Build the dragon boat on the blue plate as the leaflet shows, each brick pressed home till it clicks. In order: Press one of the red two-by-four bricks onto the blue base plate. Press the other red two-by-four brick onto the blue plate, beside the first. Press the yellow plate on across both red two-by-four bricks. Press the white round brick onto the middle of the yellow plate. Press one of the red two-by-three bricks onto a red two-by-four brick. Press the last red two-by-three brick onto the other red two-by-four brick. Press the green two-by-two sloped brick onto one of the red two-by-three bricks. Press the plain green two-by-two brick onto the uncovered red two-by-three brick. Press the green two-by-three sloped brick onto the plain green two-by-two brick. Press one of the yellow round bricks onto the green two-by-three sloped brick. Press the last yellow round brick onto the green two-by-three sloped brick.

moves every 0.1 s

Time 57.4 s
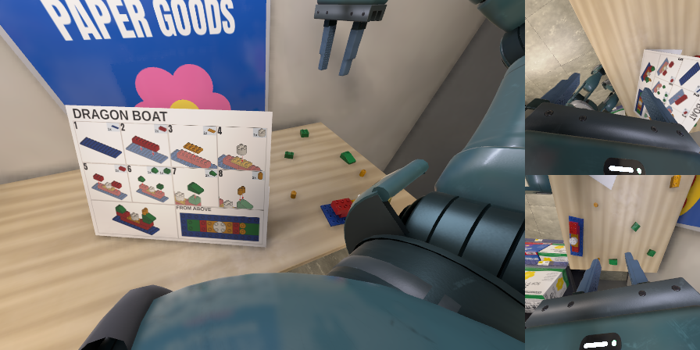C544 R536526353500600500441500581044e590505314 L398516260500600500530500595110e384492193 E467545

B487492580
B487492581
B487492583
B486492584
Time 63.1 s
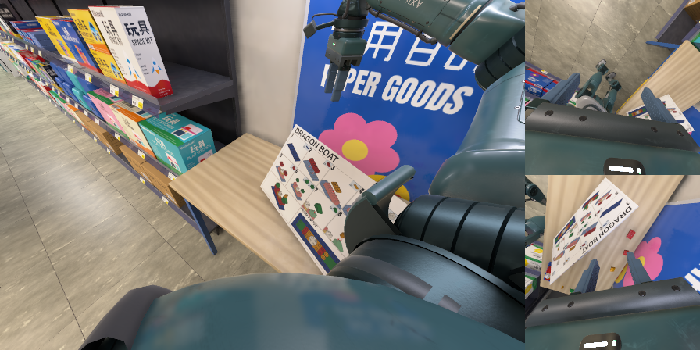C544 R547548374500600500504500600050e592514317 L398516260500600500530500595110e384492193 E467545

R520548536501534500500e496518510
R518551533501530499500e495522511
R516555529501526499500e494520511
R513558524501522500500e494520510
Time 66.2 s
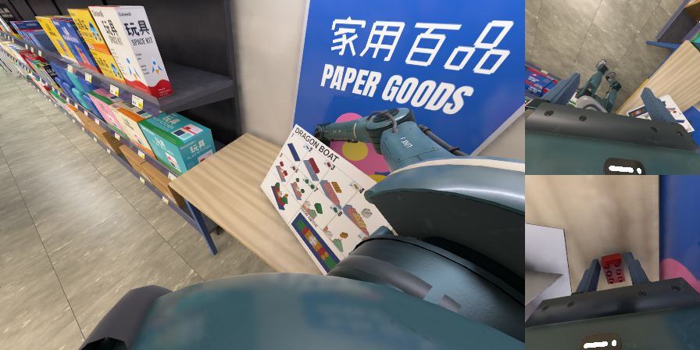C544 R559643397500600500564500577046e571551333 L398516260500600500530500595110e384492193 E467545

hold
hold
R500500500500500500460
R500500500500500500465
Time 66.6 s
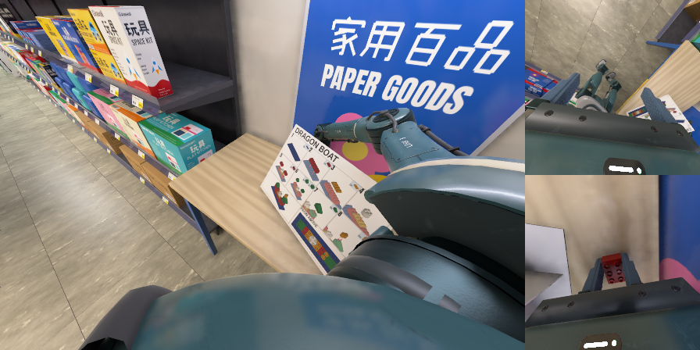C544 R559643398500600500564499577031e571551333 L398516260500600500530500595110e384492193 E467545

hold
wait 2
R500484500
R500467500e513475498
R500450500
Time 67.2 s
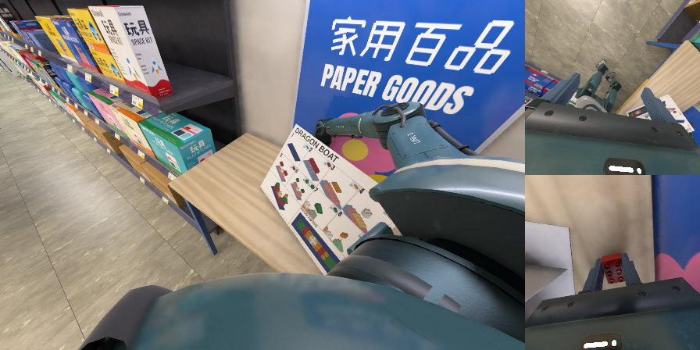C544 R559636398500600501564499577031e574546332 L398516260499600500530500595110e384492193 E467545

R499441499
R500436499 L500500500
R499435499
R497434497
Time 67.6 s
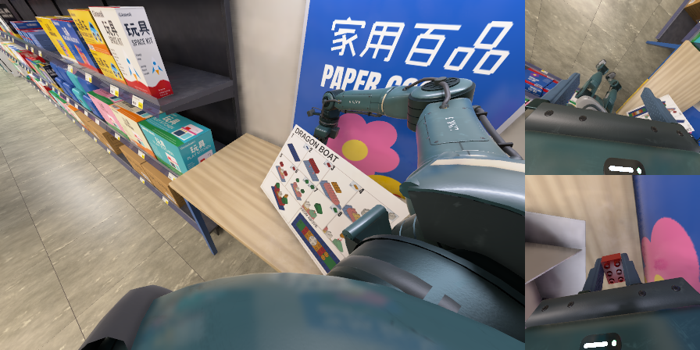C544 R559609397500600501564499577031e583534328 L398516260500600500530500595110e384493193 E467545

R494435493
R490437488
R486439483e509481490
R481443477499501500500
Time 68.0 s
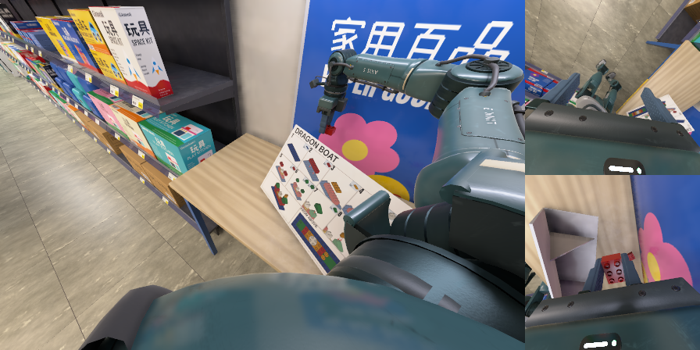C544 R555581392500600501564499577031e588526324 L398516260500600500530500595110e384492193 E467545

R478449472
R480462474
R484476480
R491489490
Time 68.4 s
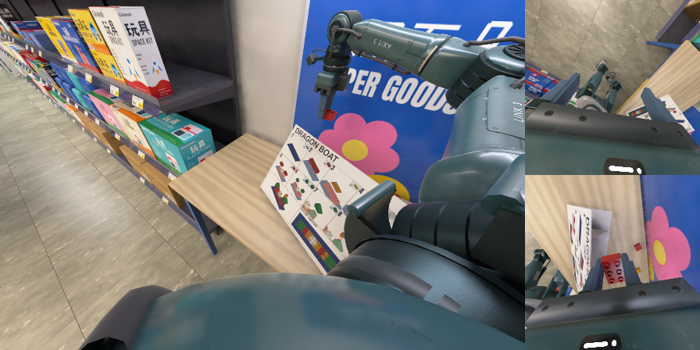C544 R547564382501600501564499577031e590522321 L398516260500600500530500595110e384492193 E467545

R497497497
hold
hold
hold
B500500499
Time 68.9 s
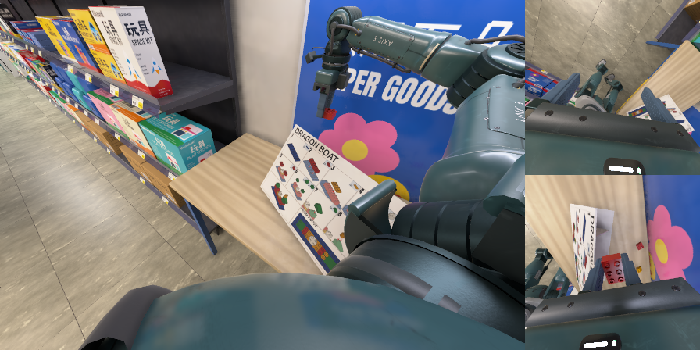C544 R546563381500600500564500577031e590522321 L398516260500600500530500595110e384492193 E467545

B498499491
B493497477
B488496461
B484495448
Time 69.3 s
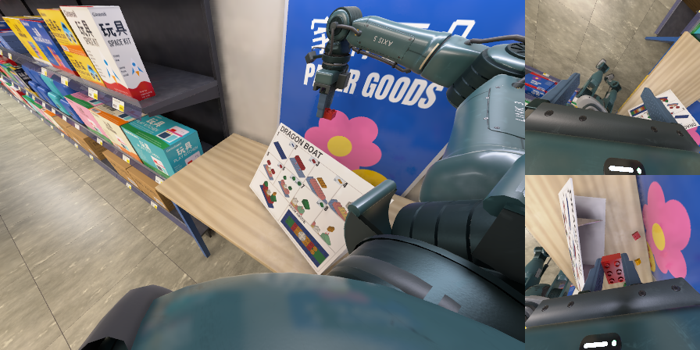C544 R546563381501600500564500577031e587522323 L398516260500600500530500595110e384492191 E467545

B481494438
B480493432
B480493431
B481493436
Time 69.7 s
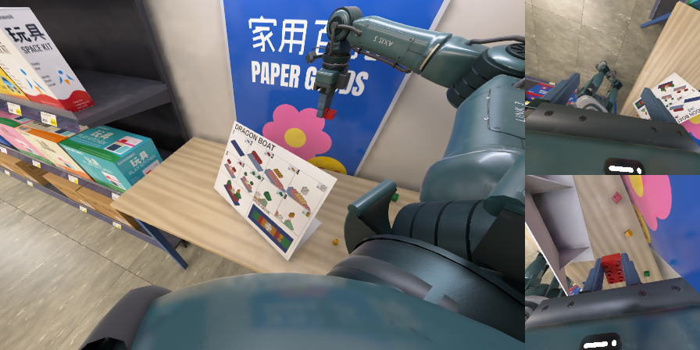C544 R546563381500600500564500577031e586522324 L398516260499600500530500595110e383492191 E467545

B483494443
B486496454
B491497468
B496498484
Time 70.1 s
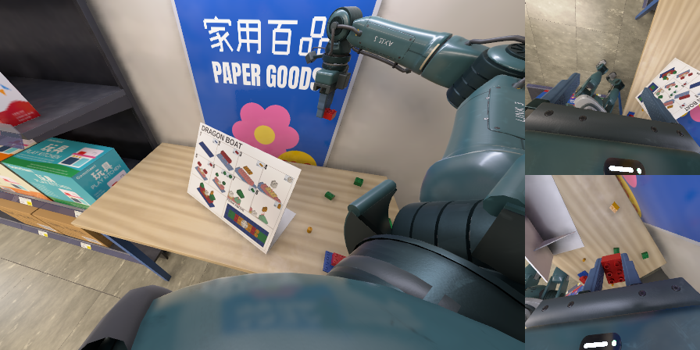C544 R546563381500600500564500577031e589522322 L398516260499600500530500595110e384492193 E467545

B498498491
B496496483
B492493466
B488489451
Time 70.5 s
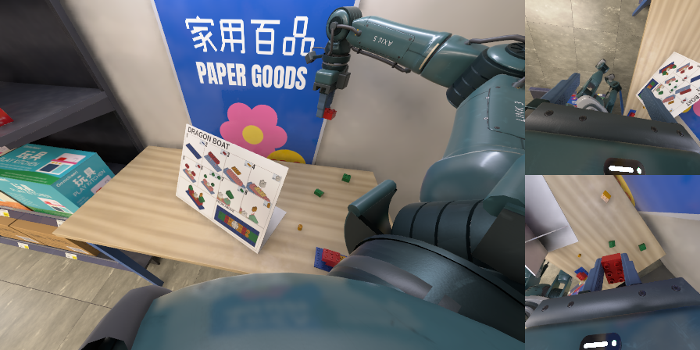C544 R546563381501600500564499577031e588522323 L398516260500600500530500595110e384492191 E467545

B485486439
B483485433
B483486432
R499499499 B484486435
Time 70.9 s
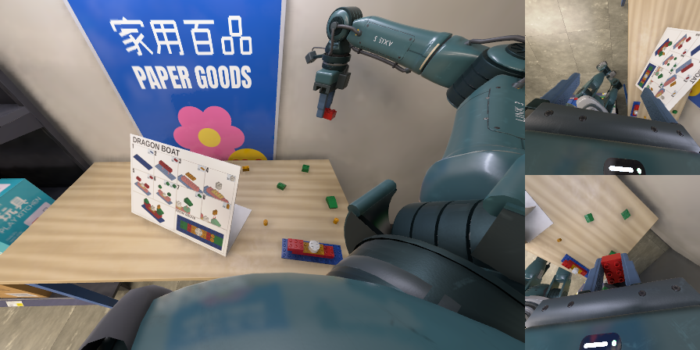C544 R546563381500600500564500577031e586522324 L398516260499600500530500595110e383492191 E467545

B486487443
B489490454
B492493467
B496497484
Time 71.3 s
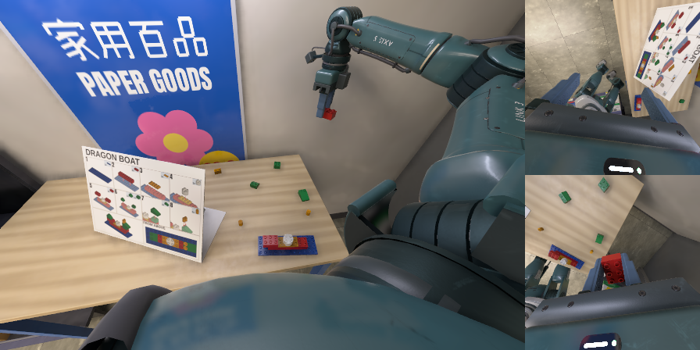C544 R546563381500600500564500577031e589522322 L398516260499600500530500595110e383492193 E467545

hold
hold
hold
hold
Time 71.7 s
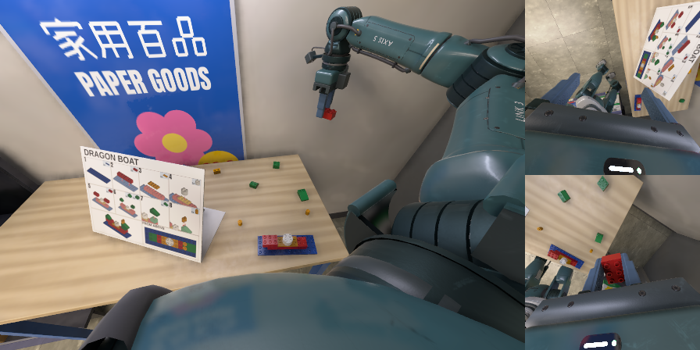C544 R546563381501600500564500577031e590522321 L398516260500600500530500595110e384492193 E467545

R498510489500497500500
R495521477500493500500
R492532465500490500500
R490539457500487500500
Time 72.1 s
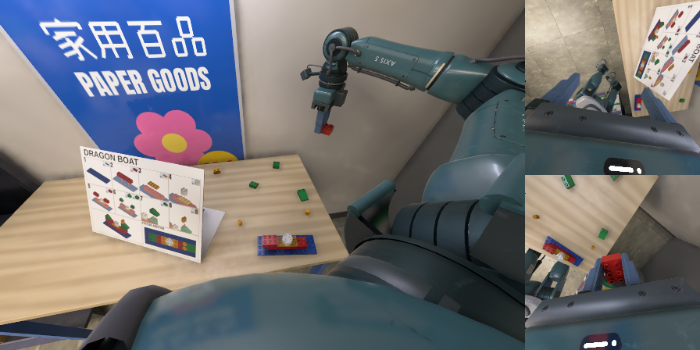C544 R543574369501600501555499584031e595527318 L398516260500600500530500595110e384492193 E467545

R490543453499486500500
R490543453499486501500
R489544453499486501500
R489544452499486500500
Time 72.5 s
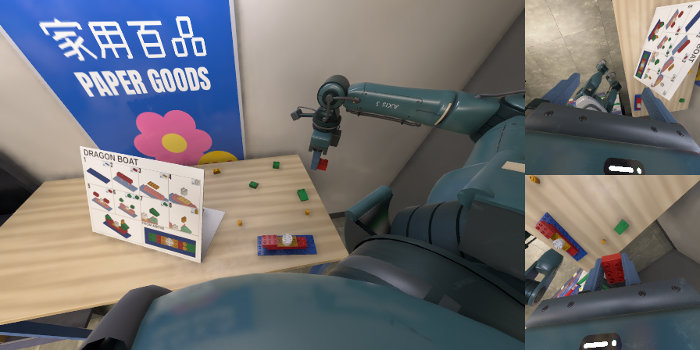C544 R539593349501600500536500593031e603535311 L398516260500600500530500595110e384492193 E467545

R489543453500486500500
R489543453500486500500
R489543453499486501500
R490544453499486501500
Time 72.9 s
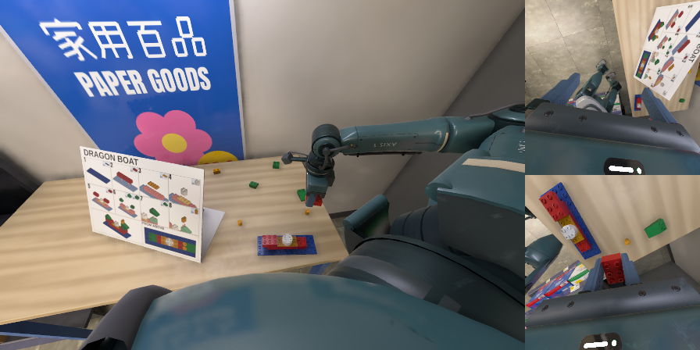C544 R534612328501600500515500599031e604538309 L398516260500600500530500595110e384492193 E467545

R490543455500487500500e490506512 Le500500500
R490542458500487500500e484509517
R492537466500490501500e484510516
R495528477500494501500e487510512
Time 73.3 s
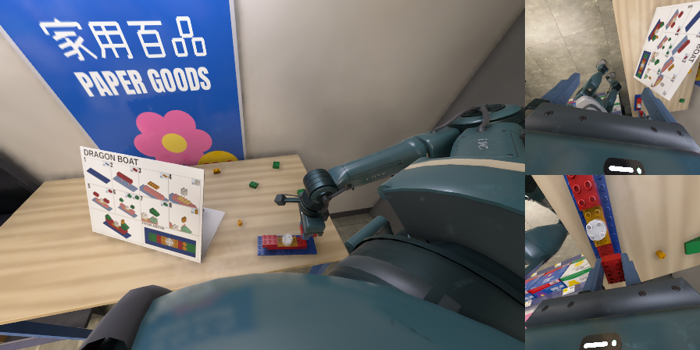C544 R530629312500600501499499600031e599542316 L398516260499600500530500595110e384492193 E467545

R498515489499497500500e493508506
R500504497
hold
hold
hold
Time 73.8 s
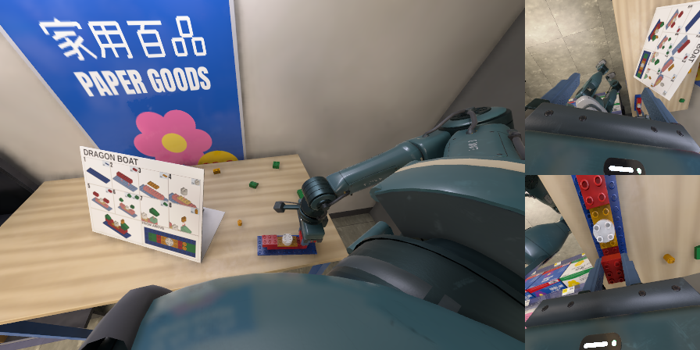C544 R530631310500600500497500600031e597544317 L398516260500600500530500595110e384492193 E467545

hold
hold
R499507499
R497513499501501500500
R498510499
